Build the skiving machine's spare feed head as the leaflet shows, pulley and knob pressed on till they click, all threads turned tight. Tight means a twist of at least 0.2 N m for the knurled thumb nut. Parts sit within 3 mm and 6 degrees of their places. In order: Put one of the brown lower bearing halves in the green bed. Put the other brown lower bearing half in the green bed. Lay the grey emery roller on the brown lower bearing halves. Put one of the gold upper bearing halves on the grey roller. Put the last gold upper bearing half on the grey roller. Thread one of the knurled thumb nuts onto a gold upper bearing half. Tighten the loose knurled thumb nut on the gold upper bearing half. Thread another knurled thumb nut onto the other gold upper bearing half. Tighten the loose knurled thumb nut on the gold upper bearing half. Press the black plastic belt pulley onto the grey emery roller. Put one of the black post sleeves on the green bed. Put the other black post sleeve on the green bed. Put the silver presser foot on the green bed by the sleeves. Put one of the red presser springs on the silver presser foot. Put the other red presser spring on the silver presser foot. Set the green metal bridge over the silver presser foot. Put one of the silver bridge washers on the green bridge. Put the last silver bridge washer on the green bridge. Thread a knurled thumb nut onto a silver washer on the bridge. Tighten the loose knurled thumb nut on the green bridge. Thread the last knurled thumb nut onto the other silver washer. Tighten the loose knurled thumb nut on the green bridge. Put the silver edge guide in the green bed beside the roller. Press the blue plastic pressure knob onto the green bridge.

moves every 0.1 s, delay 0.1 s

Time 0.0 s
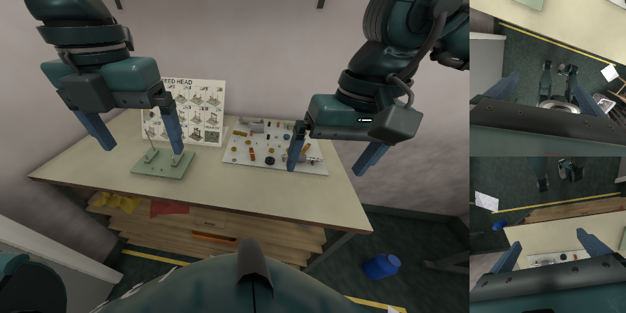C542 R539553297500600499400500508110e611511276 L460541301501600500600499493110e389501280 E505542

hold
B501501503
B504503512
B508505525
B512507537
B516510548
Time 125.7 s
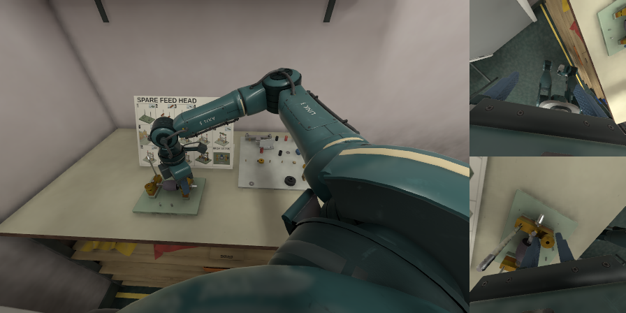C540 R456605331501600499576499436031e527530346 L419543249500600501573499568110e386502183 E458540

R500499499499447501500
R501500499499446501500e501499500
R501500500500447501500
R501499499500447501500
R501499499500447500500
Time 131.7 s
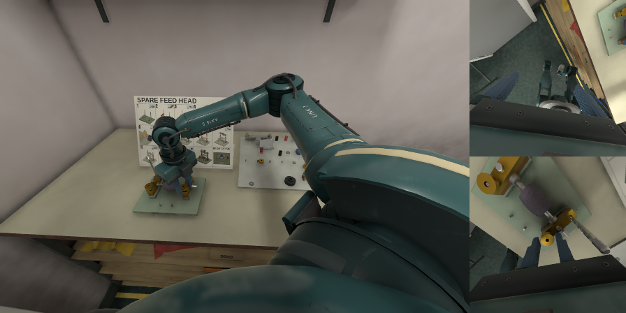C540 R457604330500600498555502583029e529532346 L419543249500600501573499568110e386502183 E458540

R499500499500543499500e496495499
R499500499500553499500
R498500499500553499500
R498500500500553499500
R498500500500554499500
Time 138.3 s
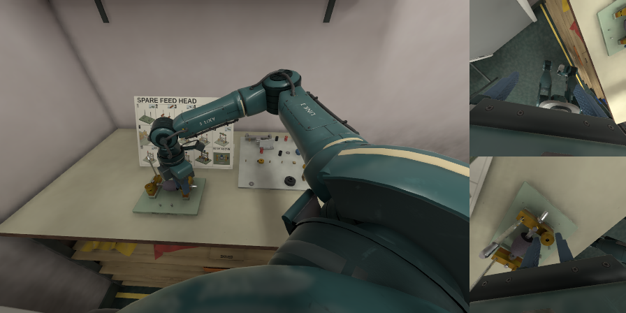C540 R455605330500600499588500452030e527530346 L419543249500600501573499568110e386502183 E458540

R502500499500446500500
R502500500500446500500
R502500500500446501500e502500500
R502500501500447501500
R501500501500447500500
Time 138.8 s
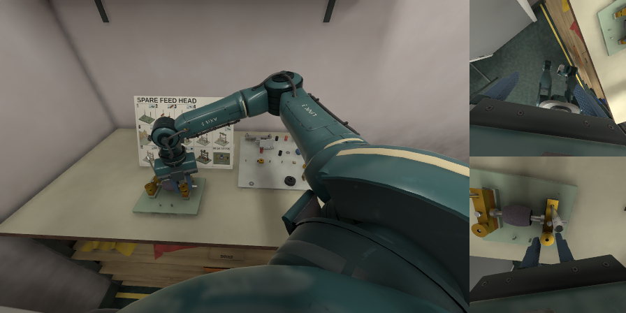C540 R457604330500600498587501550030e529531346 L419543249500600501573499568110e386502183 E458540

R501501501500450500500
R501501501500469501500
R500500500500493501469
R499499499500521500500
R499500499500543499500e496495499
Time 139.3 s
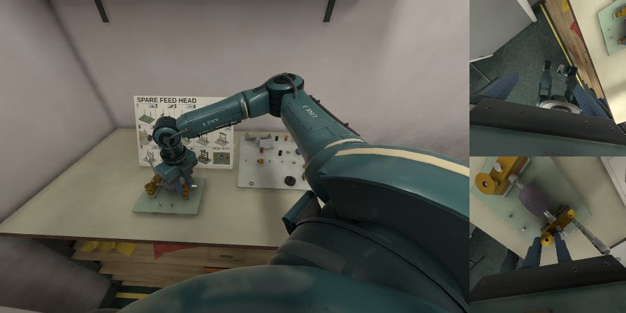C540 R457605330500600498565502576023e529532346 L419543249500600501573499568110e386502183 E458540

R498500499500553499500
R498500500500554499500
R498500500500554499500
R498500500500553499500
R498500501500553499500e496496499
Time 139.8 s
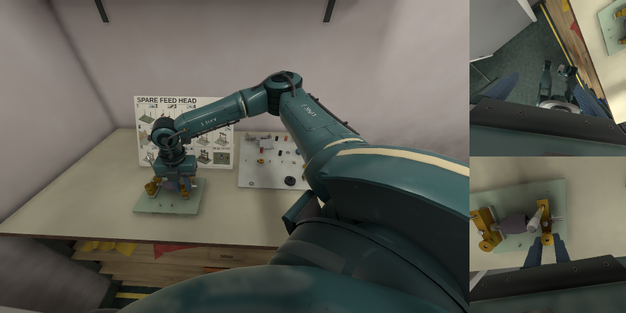C540 R456605330500600498599500485023e528531346 L419543249500600501573499568110e386502183 E458540

R498500501500554499500
R499500501499553499500
R499500501499550499500
R499500501499531499500
R500500500500506499510
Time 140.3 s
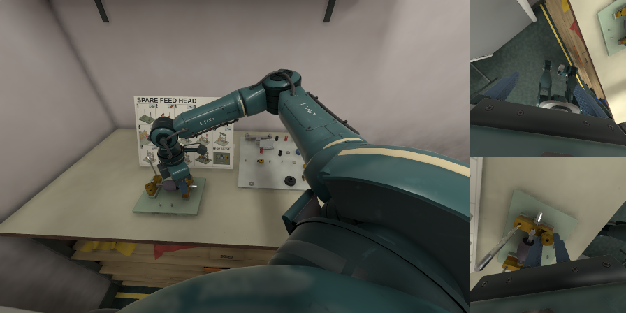C540 R455605330500600498552499414023e527530346 L419543249500600501573499568110e386502183 E458540

R501499500500479500508e501499500
R501500499499457500500
R502500499500448500500
R502500499500446500500
R502500499500447501500e501500500
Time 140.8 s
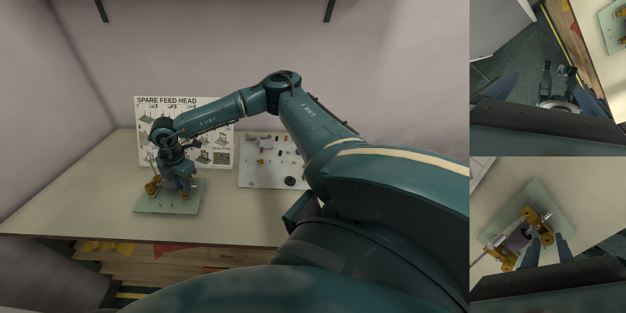C540 R456605330500600498596499471031e527531346 L419543249500600501573499568110e386502183 E458540

R502500500500447501500
R502500500500446501500
R501501500500446500500
R501500501501446500500
R501500501500451501500
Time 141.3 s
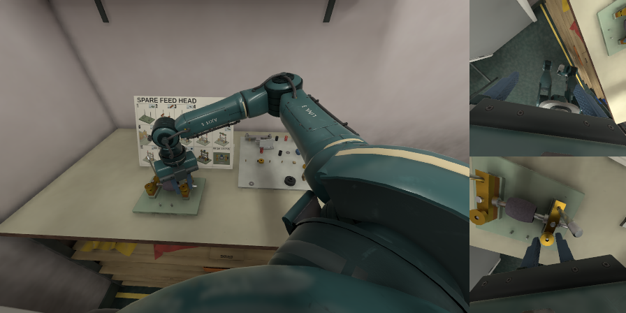C540 R457605330500600498574501567031e528532346 L419543249500600501573499568110e386502183 E458540

R501500501500470501500e502498500
R501500500500494500469
R499500499500521500500
R499500499500543499500
R499500499500552499500
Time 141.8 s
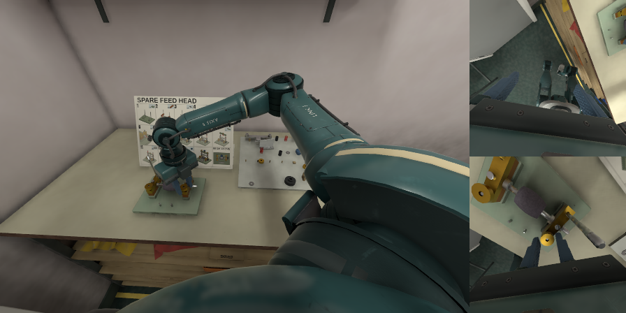C540 R457605330500600498579501561031e528532346 L419543249500600501573499568110e386502183 E458540

R498500500500553500500
R498500500500553500500e497495499
R498500500500553499500
R498500500500553499500
R498500501499554499500
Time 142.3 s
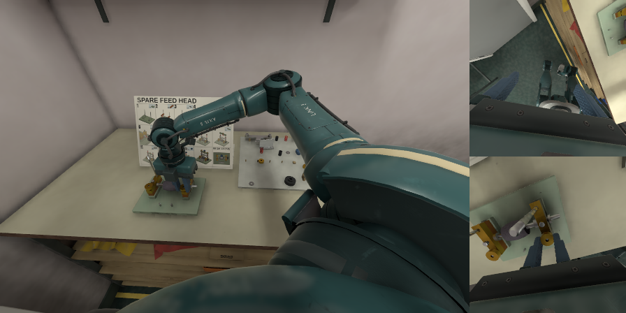C540 R456605330500600498594500465023e527531346 L419543249500600501573499568110e386502183 E458540

R498500501499553499500
R499500501500549499500e497496499
R499500501500531499500
R500500500500507500510
R500500499500479500508
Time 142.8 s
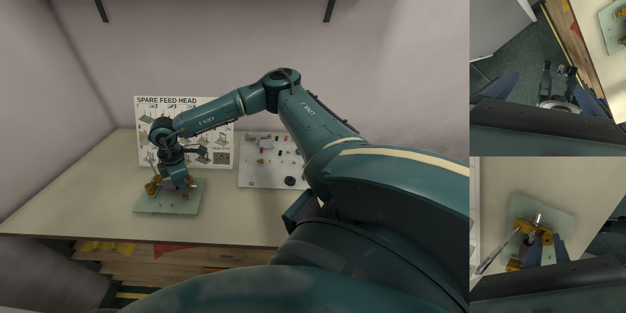C540 R455605330500600498552499415024e527529346 L419543249500600501573499568110e386502183 E458540

R501500499500457500500
R502500499500448500500
R502500499500447500500
R502500500500447501500e501499500
R502500500500447501500
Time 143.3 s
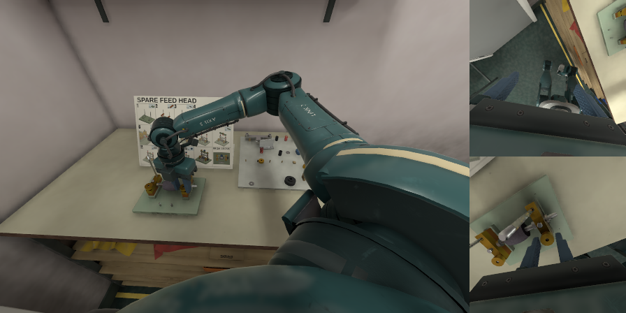C540 R456605330500600498600500491031e528531346 L419543249500600501573499568110e386502183 E458540

R502500500500446501500
R502500500500447500500
R501500501500447500500
R501500502500450501500
R501500501500469501500
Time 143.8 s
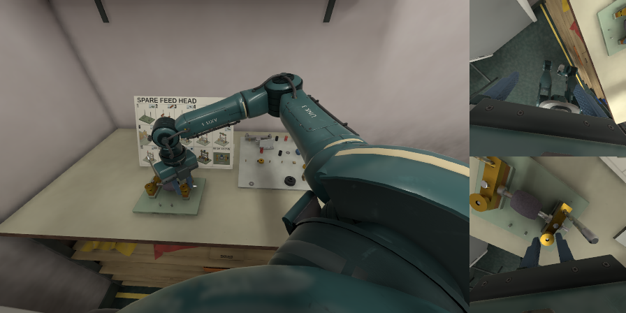C540 R457605330500600498561502579031e529533346 L419543249500600501573499568110e386502183 E458540

R500500500500493500469
R499500499500521500500e497495499
R499500499500544500500
R499500499500552499500
R499500499500553499500
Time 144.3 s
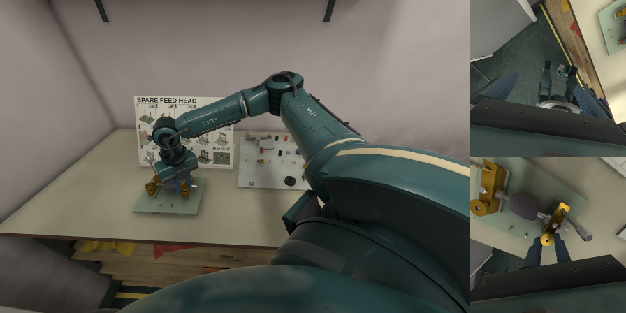C540 R456605330500600498590501545025e528531346 L419543249500600501573499568110e386502183 E458540

R498500500500553499500
R498500500500554499500
R498500500500554499500e496496499
R498500501500554499500
R499500501499554499500
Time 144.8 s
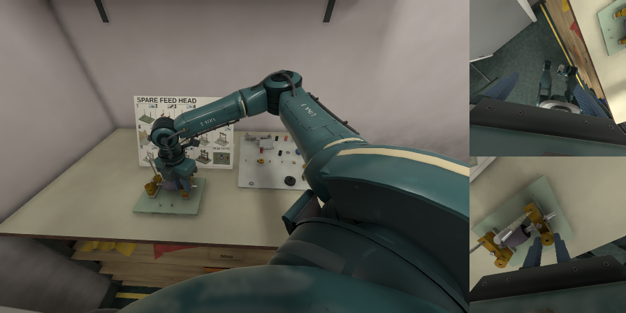C540 R455605330499600499585500447025e527530346 L419543249500600501573499568110e386502183 E458540

R499500501499550499500
R499500501499530499500
R500500500499510499500
hold
hold
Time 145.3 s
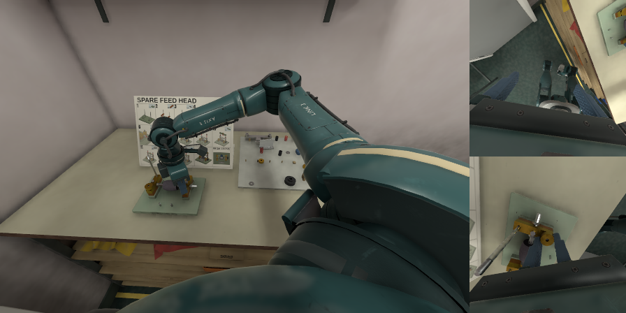C540 R455605330500600498551499414025e527530346 L419543249500600501573499568110e386502183 E458540

R500500499500478500510e500499500
R501500499500455500506
R501500499500447500500
R502500499500446500500
R502500499500446500500e501500500
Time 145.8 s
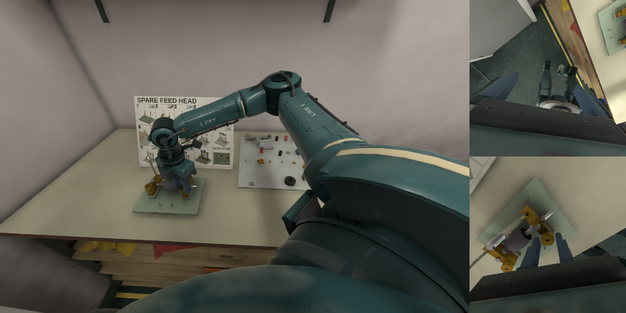C540 R456605330500600498596500471031e527531346 L419543249500600501573499568110e386502183 E458540

R502500500500447500500
R502500500500447501500
R502500501500447501500
R502500501500446501500
R501500501500450500500e500500500
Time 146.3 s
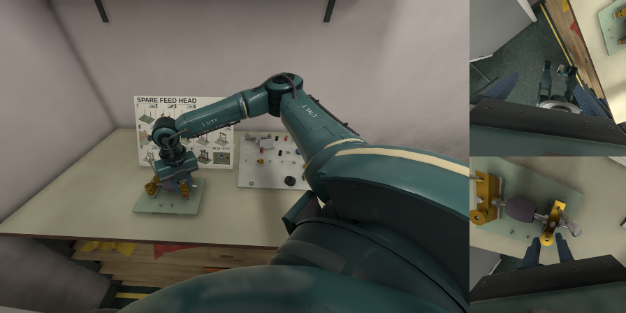C540 R457605330500600498574502567031e529532346 L419543249500600501573499568110e386502183 E458540

R500500501500470500500
R500500500500494500469
R500500500500521500500
R499500499500543500500
R498500499500552500500e497495499
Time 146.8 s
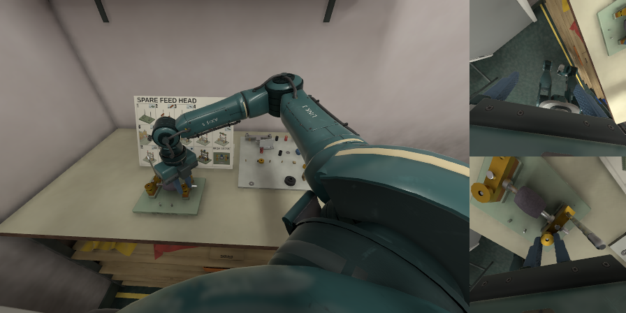C540 R457605330500600498579501562023e529532346 L419543249500600501573499568110e386502183 E458540

R498500499500553499500
R498500500500553499500
R498500500500554499500
R498500501500554499500
R498500501500554499500
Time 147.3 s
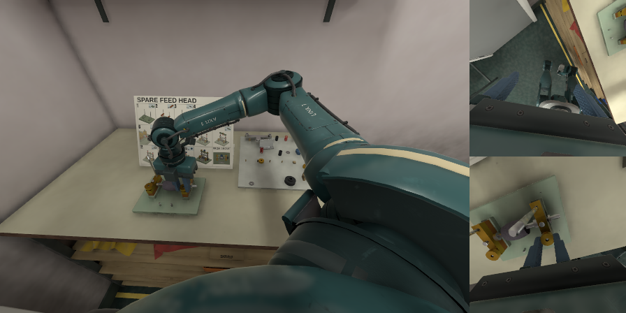C540 R456605330499600498594500465023e527531346 L419543249500600501573499568110e386502183 E458540

R499500501499553499500e496496499
R499500501499550499500
R499500501499531499500
R500500500499507499510
R501500500500479500508
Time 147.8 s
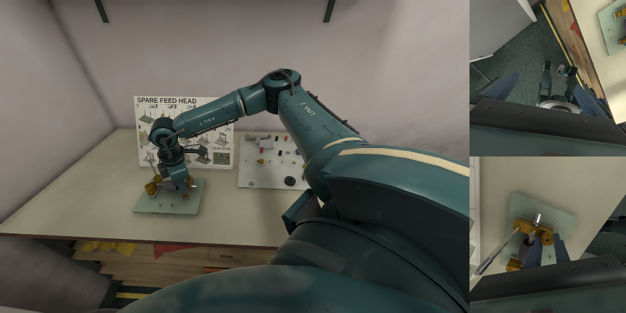C540 R455605330500600498552499415023e527530346 L419543249500600501573499568110e386502183 E458540

R501500499500457500500
R502500499500448500500
R502500499500446500500
R502501499500447500500e501499500
R502501500500447500500
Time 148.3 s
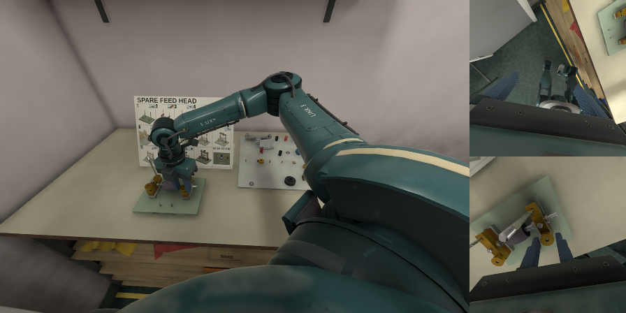C540 R456605330500600498600500491031e528531346 L419543249500600501573499568110e386502183 E458540

R501500500500446501500
R501500500500447501500
R502500501500447501500
R502500501500450500500
R501500501500469500500
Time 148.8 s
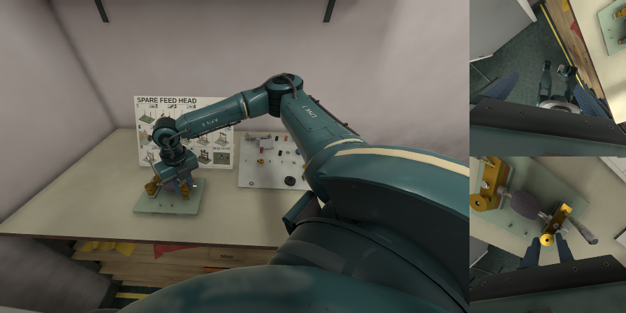C540 R457605330500600498561501579031e529533346 L419543249500600501573499568110e386502183 E458540

R500500500500493500469
R499500500500522500500e500497500
R499500499500543500500
R498500499500552500500
R498500500500553499500e497496499
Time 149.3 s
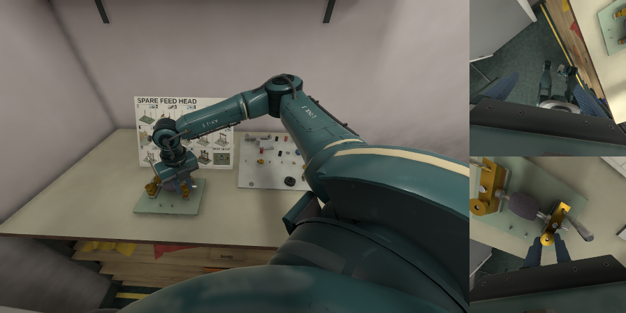C540 R456605330500600498590501544025e529533346 L419544249500600501573499568110e386502183 E458540

R498500500500553499500
R498500500500554499500
R498500501500554499500
R498500501500553499500e496496499
R499500501499553499500
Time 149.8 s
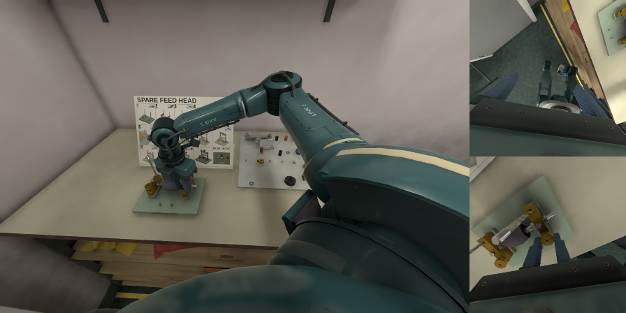C540 R455605330499600499585500447025e527531346 L419543249500600501573499568110e386502183 E458540

R499500502499550499500
R500500501499531499500
R500500500500507499510
R501500500500479499506
R501500499499457500500
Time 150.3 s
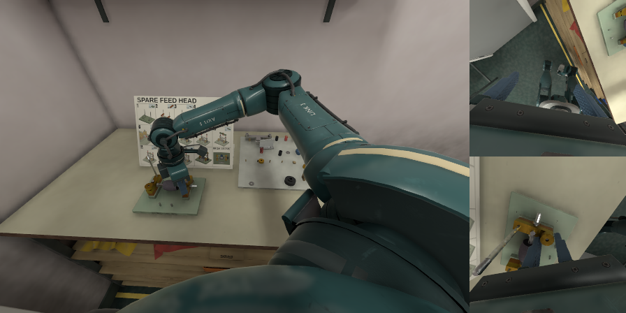C540 R455605330500600499556499417031e527530346 L419543249500600501573499568110e386502183 E458540

R502500499499448500500e500500500
R502500499500446500500
R501500499500447501500
R502500499500447501500
R502500500500447501500
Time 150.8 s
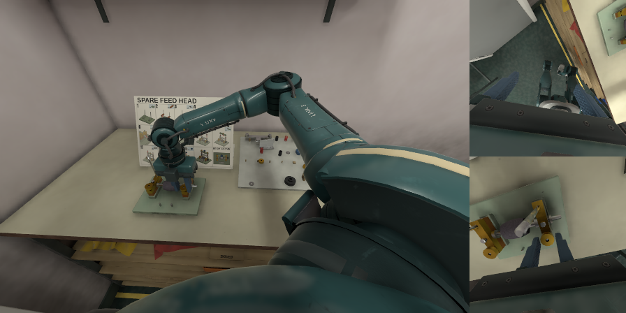C540 R456605330500600498599500512031e528532346 L419543249500600501573499568110e386502183 E458540

R502500501501447501500e501500500
R501500501501447501500
R501500501500451500500
R501500501500470500500
R500500500500493500469
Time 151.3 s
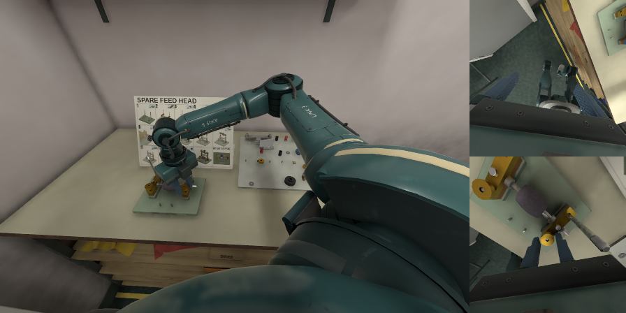C540 R457605330500600498555501583031e529533346 L419543249500600501573499568110e386502183 E458540

R500500499500521500500
R499500499500543500500
R499500499500552500500e497495499
R498500499499553499500
R498500500499553499500
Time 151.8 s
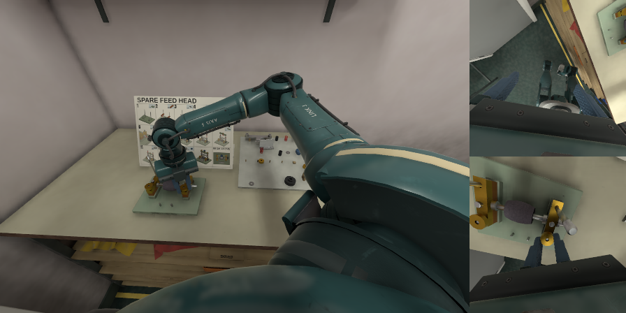C540 R456605330500600498597500525023e528531346 L419543249500600501573499568110e386502183 E458540

R498500500500553500500
R498500501500554499500
R498500501500554499500e496496499
R499500501500553499500
R499500501500550499500
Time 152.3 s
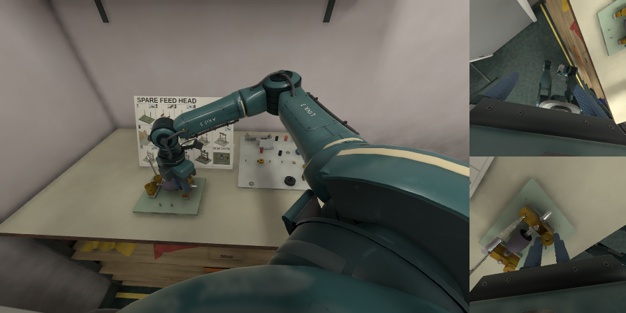C540 R455605330499600498572499431023e527530346 L419543249500600501573499568110e386502183 E458540

R499500501500531499500
hold
R500500500
hold
hold
R501500499500478500510
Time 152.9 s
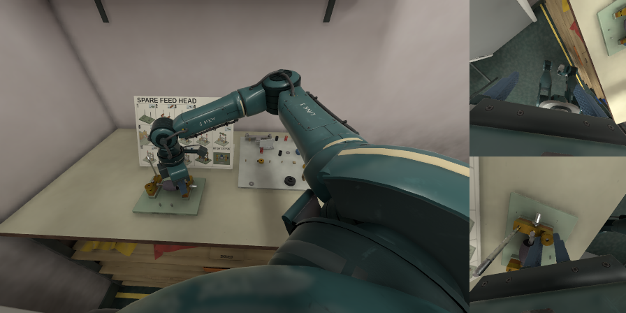C540 R455605330500600499551499414023e527530346 L419543249500600501573499568110e386502183 E458540

R501500499500455500508
R502500499500447500500e500500500
R502500499500447500500
R501500499500446500500
R502501500500447500500
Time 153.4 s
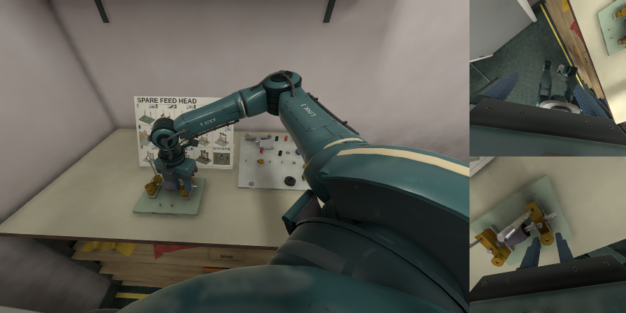C540 R456605330500600498600500492031e527531346 L419543249500600501573499568110e386502183 E458540

R502500501500447501500
R502500501500447501500
R502500501500446501500e502499500
R501500501500450500500
R500500500500469500500
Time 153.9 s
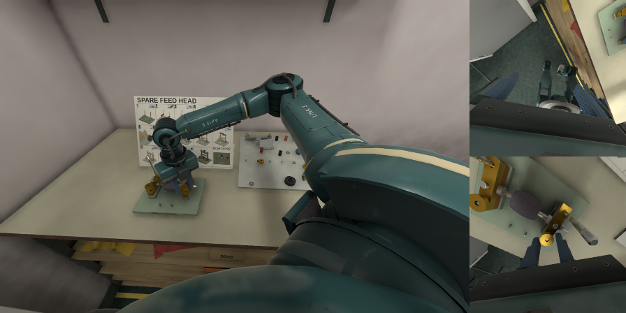C540 R457605330500600498561501579031e529532346 L419543249500600501573499568110e386502183 E458540

R500500500500493500469
R500500500500522500500
R499500499500544500500
R498500499500552500500
R498500499500553499500e496496499
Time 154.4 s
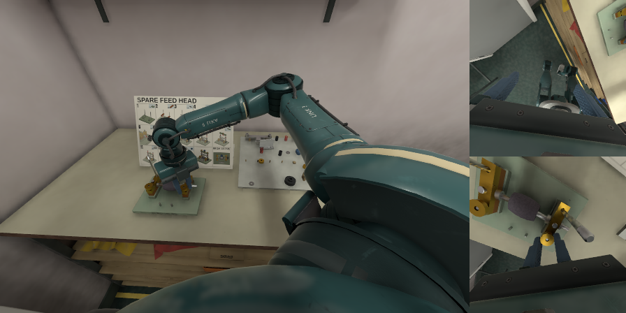C540 R456605330500600498589501545025e528532346 L419543249500600501573499568110e386502183 E458540

R498500500500554499500
R498500500500553499500
R498500501500553499500
R498500501500553499500e496496499
R499500501499554499500
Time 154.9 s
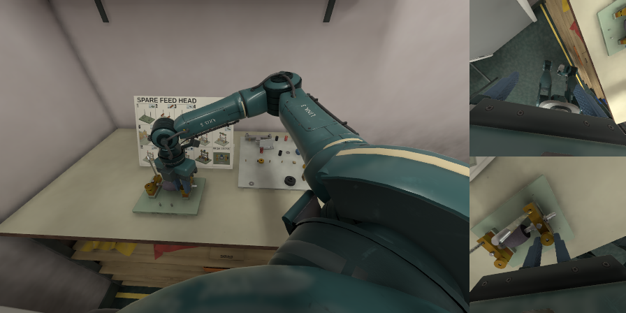C540 R455605330499600499585500447025e527531346 L419543249500600501573499568110e386502183 E458540

R499500501499549499500
R499500501499531499500
hold
hold
hold
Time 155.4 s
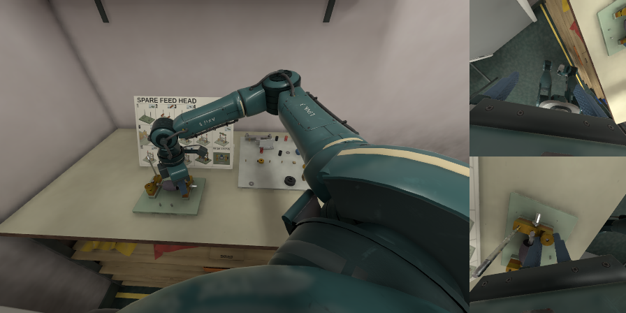C540 R455605330500600498551499414025e527530346 L419543249500600501573499568110e386502183 E458540

R501500500500478500510
R501500499500455500506
R502500498500447500500e500500500
R502500499500447500500
R501500500500447500500
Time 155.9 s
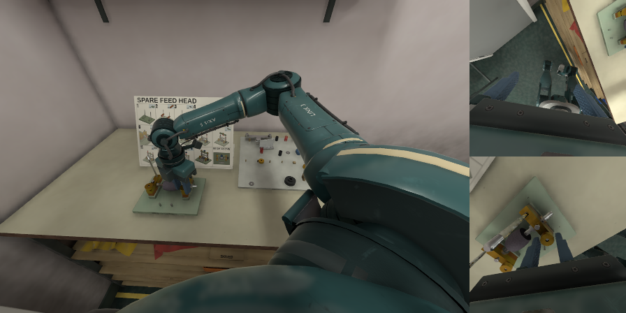C540 R456605330500600498596500471031e527531346 L419543249500600501573499568110e386502183 E458540

R502500500500446501500
R502500500500447501500
R502500500500446500500e501499500
R502500501500446500500
R501500501500451501500
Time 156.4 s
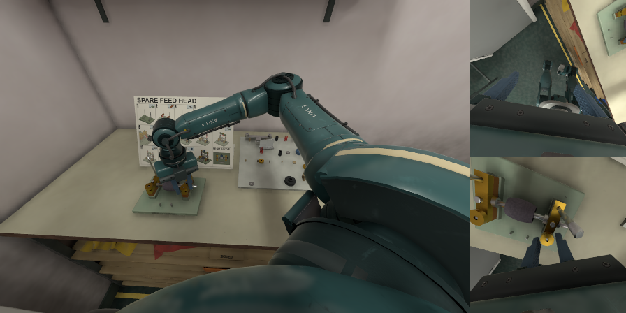C540 R457605330500600498574501567031e528532346 L419543249500600501573499568110e386502183 E458540

R501500501500470501500
R500500500500493500469
R499500499500520500500
R499500499500540500500
R499500499500548499500e496495499
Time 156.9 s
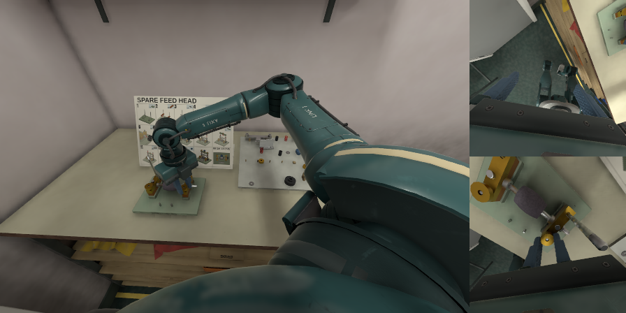C540 R457605330500600498577501564023e529533346 L419543249500600501573499568110e386502183 E458540

R498500499500550499500
R498500500500551499500
R498500500500550499500
R498500500500552499500
R498500501500548500500
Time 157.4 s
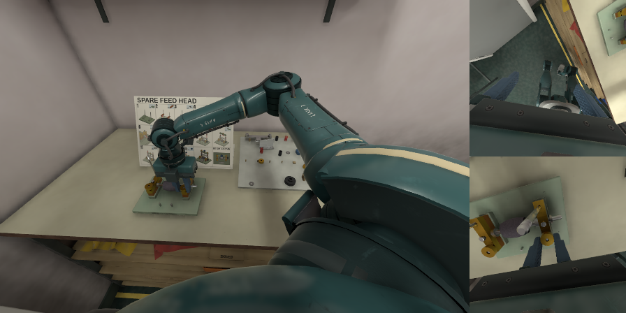C540 R456605330500600498597499476025e527531346 L419543249500600501573499568110e386502183 E458540

R499500501500531500500
hold
hold
hold
R499500500500522500500e498495499
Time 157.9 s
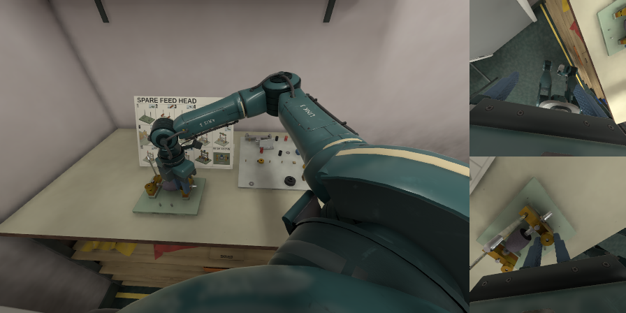C540 R455605330500600498587499451024e527532346 L419543249500600501573499568110e386502183 E458540

R499500501500540500500
R499500501500527500500
R500500501499511500500
hold
hold
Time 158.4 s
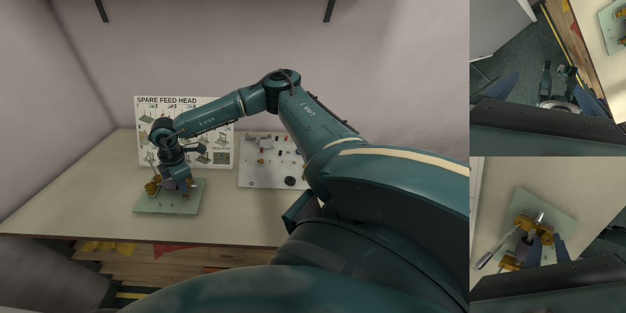C540 R455605330500600498563499422024e527530346 L419543249500600501573499568110e386502183 E458540

R500500500500501500510
R500500500500501500509
hold
hold
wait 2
R500492500
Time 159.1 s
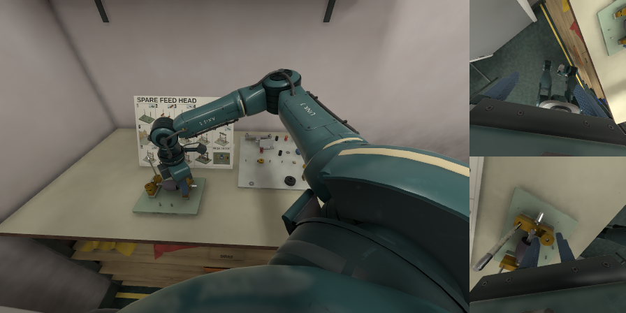C540 R455605330500600498562499422033e527530346 L419543249500600501573499568110e386502183 E458540

R501482500
R503472500499499501500
R510468501498498502520
R528479506496495505500
R547496510494492507500
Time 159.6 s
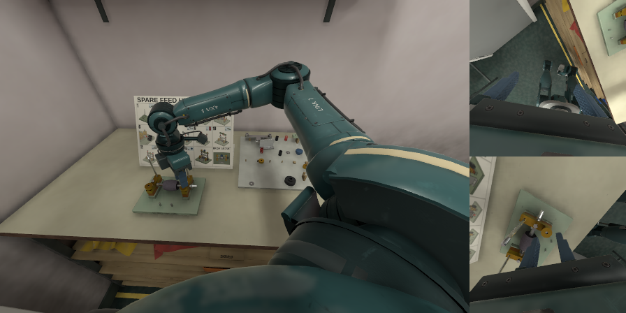C540 R459593331497600496564499423037e538526346 L419543249500600501573499568110e386502183 E458540

R556506511491489509500
R558510511490487510500
R556511510489487510500
R557512511487486510500
R557511511486485510500
